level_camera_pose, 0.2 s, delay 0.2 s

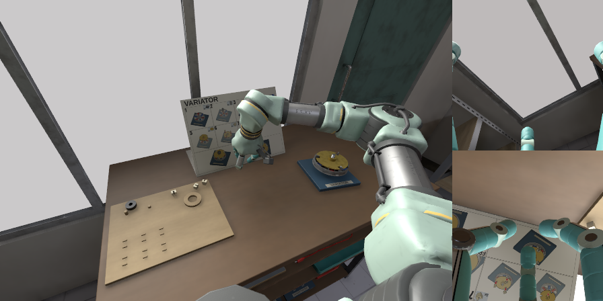R 59 424 527, -6 94 33, -99 -3 -11, 29, tips 0 -22 146, 19 12 147, -19 12 146. L -524 134 43, -31 7 95, 95 5 31, 142, tips 0 82 147, 71 -41 147, -71 -41 147. Base. Head -30 36. Camera 547, 0 59 81, 100 0 0
R515606382494594533401497489029t500500500i500500500m500500500 L369533261469507595595505531142t500500500i500500500m500500500 B500500500 E500500

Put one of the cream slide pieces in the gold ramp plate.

R492610377496598517401493515029t500501500i499500500 L369534261469507595595505531142
